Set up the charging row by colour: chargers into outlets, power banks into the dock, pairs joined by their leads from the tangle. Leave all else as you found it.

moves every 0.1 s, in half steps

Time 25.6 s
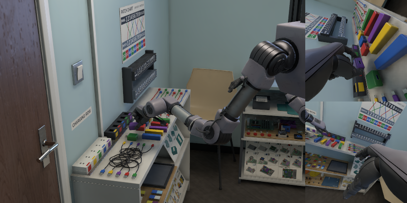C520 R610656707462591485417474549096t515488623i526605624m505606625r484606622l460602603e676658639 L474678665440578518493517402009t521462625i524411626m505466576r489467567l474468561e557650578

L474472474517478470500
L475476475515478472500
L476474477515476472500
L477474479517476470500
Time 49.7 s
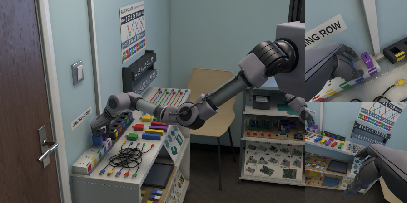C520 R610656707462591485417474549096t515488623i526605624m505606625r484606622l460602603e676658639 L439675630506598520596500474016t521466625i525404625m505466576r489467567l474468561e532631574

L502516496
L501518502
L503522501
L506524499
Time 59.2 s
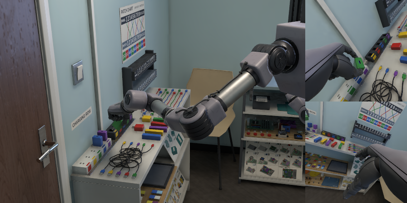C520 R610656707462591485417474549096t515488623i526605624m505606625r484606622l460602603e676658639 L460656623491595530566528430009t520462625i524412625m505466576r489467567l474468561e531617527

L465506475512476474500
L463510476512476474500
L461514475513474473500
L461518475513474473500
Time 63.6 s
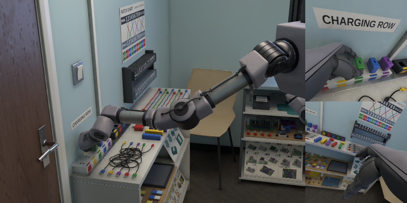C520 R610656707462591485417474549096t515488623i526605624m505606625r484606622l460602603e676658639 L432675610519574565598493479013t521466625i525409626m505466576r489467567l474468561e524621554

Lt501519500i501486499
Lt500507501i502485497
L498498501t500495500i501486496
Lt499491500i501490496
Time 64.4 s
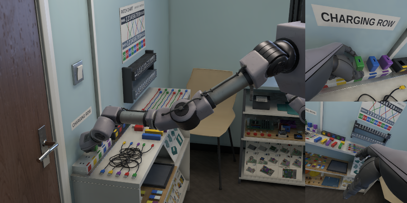C520 R610656707462591485417474549096t515488623i526605624m505606625r484606622l460602603e676658639 L433676611519574565598493479018t520469626i525407624m505466576r489467567l474468561e525621554

Li501494500
Li500499502
L497496502497500499500i500501502
L501494509486502504500i500500501
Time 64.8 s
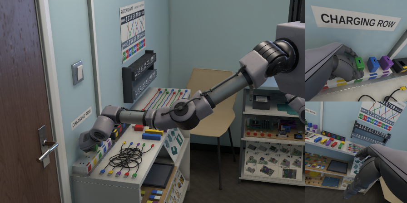C520 R610656707462591485417474549096t515488623i526605624m505606625r484606622l460602603e676658639 L432675611519574564598493479018t520469625i525407626m505466576r489467567l474468561e525621554

L505492516475504509500i500497500
L509494518469506510500i500498499
L507492519465506512500t500498500
L507492519466504514500
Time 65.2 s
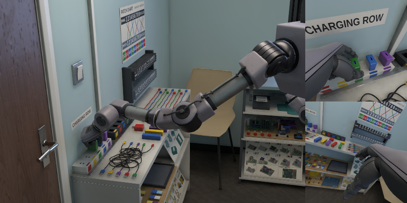C520 R610656707462591485417474549096t515488623i526605624m505606625r484606622l460602603e676658639 L434674614514589543597496477017t520468625i525405626m505466576r489467567l474468561e527624556

L507492519466504514500t500498499
L507496519466506514500
L506496517468506513500t500499500i500499500
L509504511479504508500t500499500
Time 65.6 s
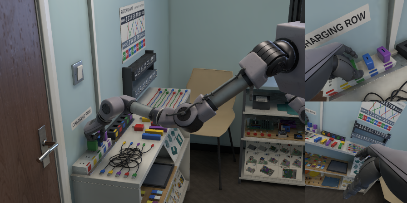C520 R610656707462591485417474549096t515488623i526605624m505606625r484606622l460602603e676658639 L435673617506597522597499474016t520466625i525404626m505466576r489467567l474468561e529628563

L511512503
L507516496
L503516498
L501518502
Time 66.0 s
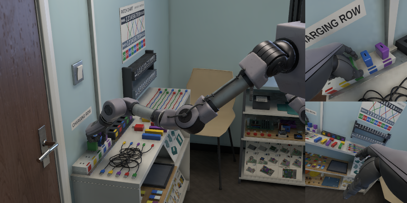C520 R610656707462591485417474549096t515488623i526605624m505606625r484606622l460602603e676658639 L436677616506598520596500474016t520465625i525404626m505466576r489467567l474468561e530629563

L503522501
L506524499
L511532498m500499502
L515536498m500498504
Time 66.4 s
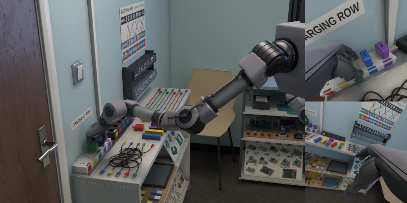C520 R609656707462591485417474549096t515488623i526605624m505606625r484606622l460602603e676658639 L436678617504598520596502473015t520465625i525404626m505467574r489467567l474468561e531630563

L518538498m500497507
L515532498m500496508
L513530499m500496509
L511522498m500495510
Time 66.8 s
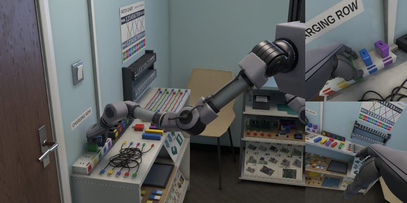C520 R609656707462591485417474549096t515488623i526605624m505606625r484606622l460602603e676658639 L436679617503598520596502473016t520465625i525404626m505466575r489467567l474468561e532631563

L508512497
L503504498m500495510
L499498498m500497508
Lm500499505
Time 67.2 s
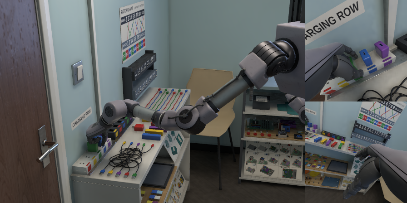C520 R610656707462591485417474549096t515488623i526605624m505606625r484606622l460602603e676658639 L436678616505598520596500474017t520465625i525404626m505463581r489467567l474468561e531630563

L500502500m500502499
Lm500504494
Lm500504489
Lm500503489
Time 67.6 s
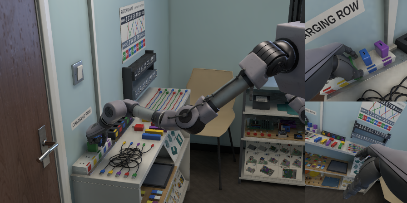C520 R610656707462591485417474549096t515488623i526605624m505606625r484606622l460602603e676658639 L436678616506598520596499474015t520465625i525404626m505468573r489467567l474468561e531630564

Lm500500498
L497498499m500498504
Lm500498506
hold
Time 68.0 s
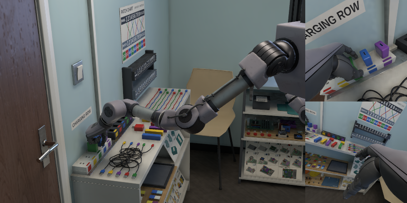C520 R610656707462591485417474549096t515488623i526605624m505606625r484606622l460602603e676658639 L436678616506598520596500473015t520465625i525404626m505466575r489467567l474468561e530630564

hold
L510474494500498500500
L526450488
L551448499497506502500
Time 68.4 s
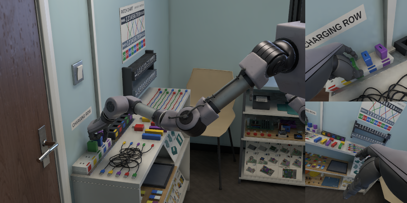C520 R610656707462591485417474549096t515488623i526605624m505606625r484606622l460602603e676658639 L439671615505598520597500474016t520465625i525404626m505466576r489467567l474468561e531630558

L572458521496516505500
L579470547493524507500
L578474567490530511500
L568472575490532514500
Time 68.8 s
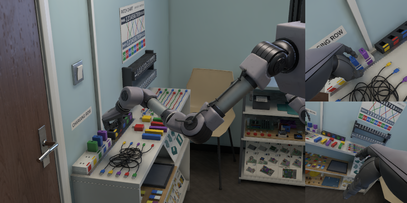C520 R610656707462591485417474549096t515488623i526605624m505606625r484606622l460602603e676658639 L455665625501599513590505457016t520465625i525404626m505466576r489467567l474468561e535633552

L567468576489534516500
L563464574490532518500
L559460572491530520500
L558456570489530521500
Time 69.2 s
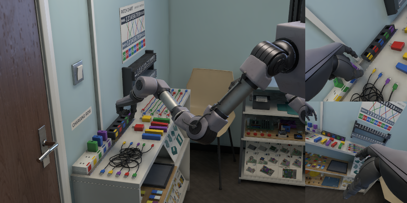C520 R610656707462591485417474549096t515488623i526605624m505606625r484606622l460602603e676658639 L468656640489599507577513437016t520465625i525404626m505466576r489467567l474468561e541640563

L554454567489530521500
L550458565491528522500
L544464562493528523500
L539474563492528524500
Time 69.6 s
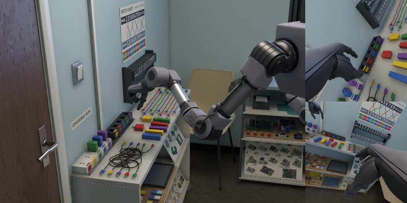C520 R610656707462591485417474549096t515488623i526605624m505606625r484606622l460602603e676658639 L477648654473596504559520422016t520465625i525404626m505466576r489467567l474468561e548645577

L533484564491528522500
L529496569491528522500
L524508568489528521500
L520522570488528522500
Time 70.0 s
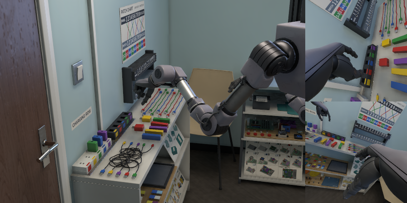C520 R610656707462591485417474549096t515488623i526605624m505606625r484606622l460602603e676658639 L482648668459591503538521410016t520465625i525404626m505466576r489467567l474468561e557646591

L519532571489528524500
L520546573491528522500
L521554574489528521500
L525560574489528521500
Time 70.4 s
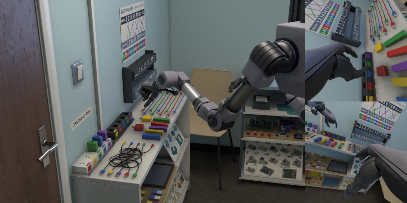C520 R610656707462591485417474549096t515488623i526605624m505606625r484606622l460602603e676658639 L486657684446584506516517403016t520465625i525404626m505466576r489467567l474468561e565646601

L530564573489530521500
L534566573491530522500
L537562571491530522500
L542562570492528521500
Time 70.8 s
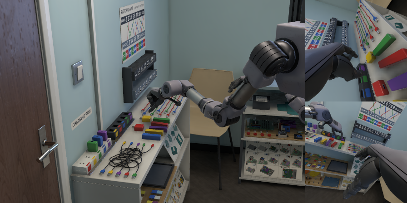C520 R610656707462591485417474549096t515488623i526605624m505606625r484606622l460602603e676658639 L493670700435575513492510401016t520465625i525404626m505466576r489467567l474468561e572644609

L540560567494526520500
L520556551496520517500
L500548533497514511500
L492526514
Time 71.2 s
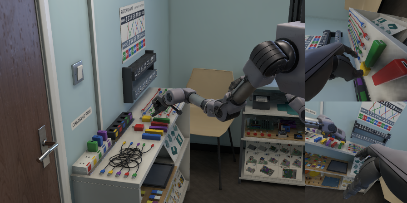C520 R610656707462591485417474549096t515488623i526605624m505606625r484606622l460602603e676658639 L496680709429568519479505402016t520465625i525404626m505466576r489467567l474468561e574640615

hold
L500500500
hold
L497502499
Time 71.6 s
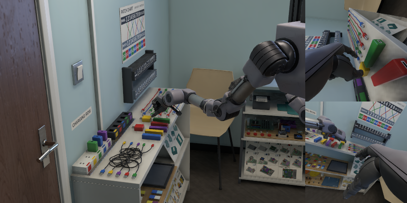C520 R610656707462591485417474549096t515488623i526605624m505606625r484606622l460602603e676658639 L496681710429568519479505402016t520465625i525404626m505466576r489467567l474468561e573640616

L490514504500498500500
L482526509500496500500
L475528509500496500500
L474524507
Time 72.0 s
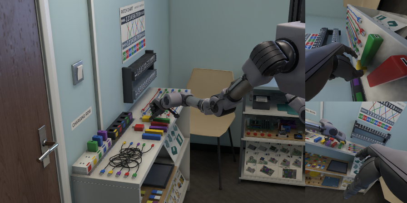C520 R610656707462591485417474549096t515488623i526605624m505606625r484606622l460602603e676658639 L492686711429568518481505402016t520465625i525404626m505466576r489467567l474468561e570636618

L477520505
L486514504
L495508503
hold
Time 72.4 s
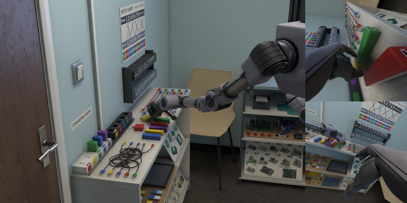C520 R610656707462591485417474549096t515488623i526605624m505606625r484606622l460602603e676658639 L489689712429568518481505402016t520465625i525404626m505466576r489467567l474468561e566631621

L500500500
hold
Lt501490498i499507500
Lt502486496i498516500
Li499516500
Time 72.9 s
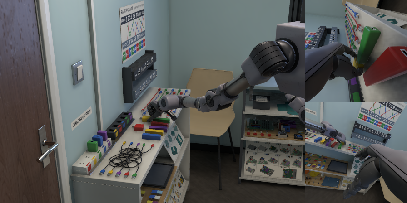C520 R610656707462591485417474549096t515488623i526605624m505606625r484606622l460602603e676658639 L489689712429568518481505402010t521461624i525408626m505466576r489467567l474468561e566631622

Lt502484494i498523499
Lt502479491i498525498
hold
hold
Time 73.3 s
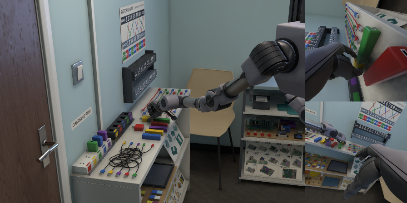C520 R610656707462591485417474549096t515488623i526605624m505606625r484606622l460602603e676658639 L489689712429568518481505402008t521461624i524410626m505466576r489467567l474468561e566631621

hold
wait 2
L496476498502498499500
L494454490502496496500
L489442464505488490500
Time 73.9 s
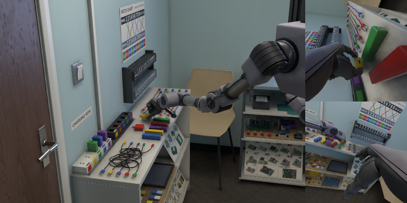C520 R610656707462591485417474549096t515488623i526605624m505606625r484606622l460602603e676658639 L489684711430569517482507402008t520461624i524410626m505466576r489467567l474468561e567633619

L485442434507480481500
L483448409511476476500
L484456399513474475500
L477466396513472473500
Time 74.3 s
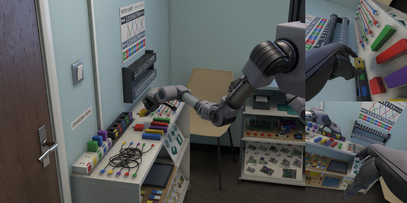C520 R610656707462591485417474549096t515488623i526605624m505606625r484606622l460602603e676658639 L486673694438578513499515401008t520461624i524410626m505466576r489467567l474468561e568644606

L467476398515474472500
L454490411513478473500
L447498423513480475500
L449502442510484482500
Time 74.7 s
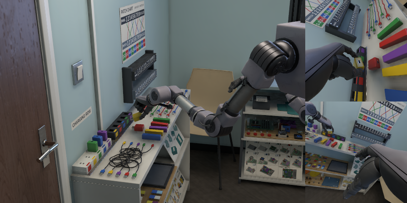C520 R610656707462591485417474549096t515488623i526605624m505606625r484606622l460602603e676658639 L478671675453587512520524405008t520461624i524410626m505466576r489467567l474468561e560648590

L463502460508488486500
L479500478504492491500
L493500493
hold
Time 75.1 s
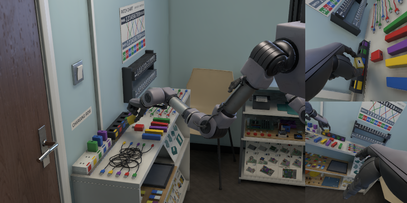C520 R610656707462591485417474549096t515488623i526605624m505606625r484606622l460602603e676658639 L473671669458590512527525407008t520461624i524410626m505466576r489467567l474468561e555647586

hold
hold
hold
B497503500
B489513501
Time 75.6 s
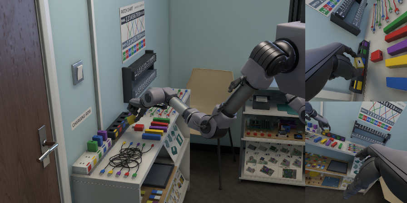C520 R610656707462591485417474549096t515488623i526605624m505606625r484606622l460602603e676658639 L473671669458590512527525407008t520461624i524410626m505466576r489467567l474468561e555647585

B480525501
B473533501
B473532501
L500500500 B479525501
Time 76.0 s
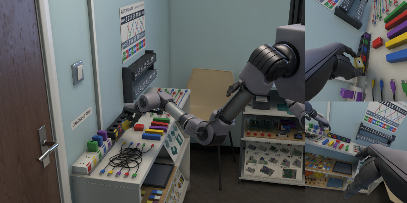C520 R604657690462591485417474549096t515488623i526605624m505606625r484606622l460602603e671658625 L467671651458590512527525407008t520461624i524410626m505466576r489467567l474468561e550647571

B490512500
hold
hold
hold
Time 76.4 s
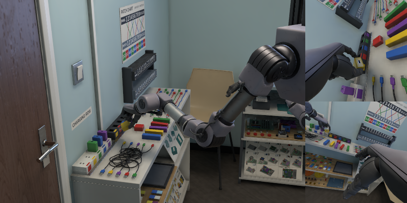C520 R604656689462591485417474549096t515488623i526605624m505606625r484606622l460602603e670658621 L467671651458590512527525407008t520461624i524410626m505466576r489467567l474468561e549647567

hold
hold
hold
hold
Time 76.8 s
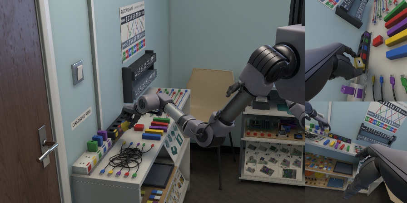C520 R604656689462591485417474549096t515488623i526605624m505606625r484606622l460602603e670658621 L467671650458590512527525407008t520461624i524410626m505466576r489467567l474468561e549647567

hold
hold
L491496478505494497500
L481492451507486493500
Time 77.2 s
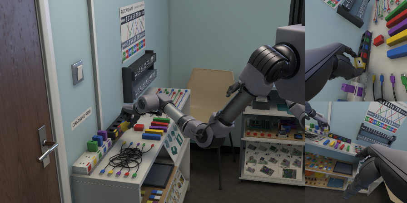C520 R604656689462591485417474549096t515488623i526605624m505606625r484606622l460602603e670658621 L466670648459590513530527409008t520461624i524410626m505466576r489467567l474468561e549647565

L473486423511480488500
L472478411516476485500
L479466402520474483500
L489458403522474482500
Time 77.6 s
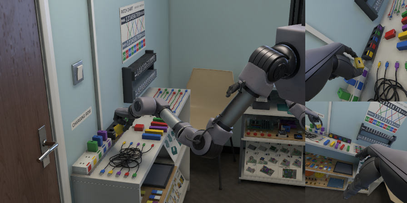C520 R604656689462591485417474549096t515488623i526605624m505606625r484606622l460602603e670658621 L461665629466593517549533419008t520461624i524410626m505466576r489467567l474468561e543647546

L503452411523476476500
L515452427522480472500
L524458445519484469500
L527470460516486466500
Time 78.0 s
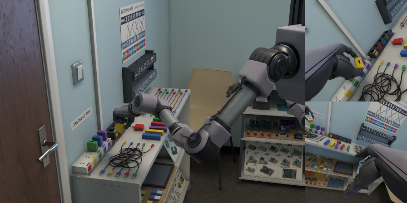C520 R604656688462591485417474549096t515488623i526605624m505606625r484606622l460602603e670658621 L466656615482595527566532432008t520461624i524410626m505466576r489467567l474468561e535635520

L520486471513486464500
L507496474510486463500
L490504476511484465500
L472510475511480465500
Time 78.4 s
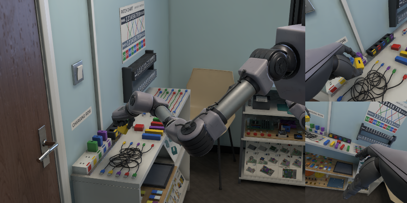C520 R604656689462591485417474549096t515488623i526605624m505606625r484606622l460602603e670658621 L467655610501594534578520441008t520461624i524410626m505466576r489467567l474468561e529622509

L453518470512478466500
L436520469512478471500
L421522465515476474500
L416524463517474475500
